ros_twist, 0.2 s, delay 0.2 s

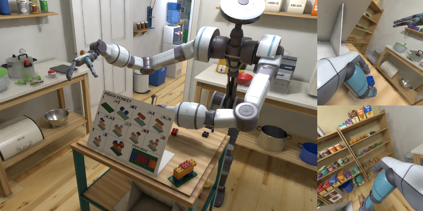R 680 -692 1145, 52 62 -59, 76 -65 0, 119, tips 21 -14 152, 30 130 154, 6 130 155. L 575 -452 897, -37 -74 -57, -89 45 0, 34, tips 21 -21 153, 22 -95 154, 9 -54 93. Base. Camera 1573 312 1628, -78 -43 -45, -51 86 6

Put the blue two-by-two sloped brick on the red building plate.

right_twist: {linear: {x: 0.000, y: 0.000, z: 0.000}, angular: {x: 0.00, y: 0.00, z: 0.00}}
right_gripper: {position: 0.119}
right_thumb: {thumb_x: 0.000, thumb_y: 0.000, thumb_z: 0.000}
right_index: {index_x: 0.000, index_y: 0.000, index_z: 0.000}
right_middle: {middle_x: 0.000, middle_y: 0.000, middle_z: 0.000}
left_twist: {linear: {x: 0.000, y: 0.000, z: -0.008}, angular: {x: 0.00, y: 0.00, z: 0.00}}
left_gripper: {position: 0.026}
left_thumb: {thumb_x: 0.000, thumb_y: -0.008, thumb_z: 0.000}
left_index: {index_x: 0.000, index_y: 0.008, index_z: 0.000}
left_middle: {middle_x: 0.000, middle_y: 0.000, middle_z: 0.000}
cmd_vel: {linear: {x: 0.000, y: 0.000}, angular: {z: 0.00}}
